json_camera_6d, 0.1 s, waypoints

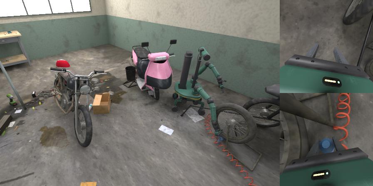R 1150 665 2082, 39 92 0, -79 34 -52, 50. L 1390 -28 2481, 45 79 41, -21 55 -81, 61. Base. Camera 1786, 1 -83 -56
{"right": {"position": [1.150, 0.665, 2.082], "rotation": [0.478, -0.200, -0.855, -0.786, 0.338, -0.518], "gripper": 0.050}, "left": {"position": [1.390, -0.028, 2.481], "rotation": [0.867, -0.282, -0.412, -0.208, 0.546, -0.811], "gripper": 0.061}, "base": [0.000, 0.000, 0.000]}

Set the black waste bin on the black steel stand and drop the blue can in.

{"right": {"position": [1.150, 0.665, 2.083], "rotation": [0.478, -0.192, -0.857, -0.784, 0.347, -0.515], "gripper": 0.043}, "left": {"position": [1.390, -0.029, 2.481], "rotation": [0.865, -0.293, -0.406, -0.199, 0.543, -0.816], "gripper": 0.061}, "base": [0.000, 0.000, 0.000]}
